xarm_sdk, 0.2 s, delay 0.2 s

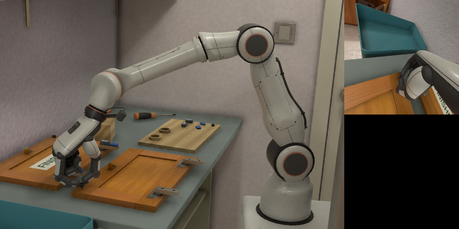R 647 142 830, -13 -9 -99, 84 52 -16, 0, tips 24 52 154, 26 79 157, 9 62 97, -14 58 86, -31 57 78. Camera 274 1383 1391, 10 -96 -26, -99 -11 3
arm.set_servo_cartesian([647.4, 142.4, 829.5, -171.0, 0.2, 122.0])
arm.set_gripper_position(0)
arm.move_thumb(24.4, 52.3, 154.4)
arm.move_index(26.1, 79.3, 157.0)
arm.move_middle(9.3, 61.7, 97.4)
arm.move_ring(-14.4, 57.9, 86.2)
arm.move_little(-30.5, 57.2, 78.2)

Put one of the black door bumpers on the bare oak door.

arm.set_servo_cartesian([647.4, 142.8, 826.1, -170.9, 0.1, 122.0])
arm.move_thumb(24.8, 53.8, 153.4)
arm.move_index(26.6, 76.8, 155.5)
arm.move_middle(9.3, 61.7, 97.8)
arm.move_ring(-14.7, 58.2, 85.8)
arm.move_little(-29.9, 57.2, 78.3)
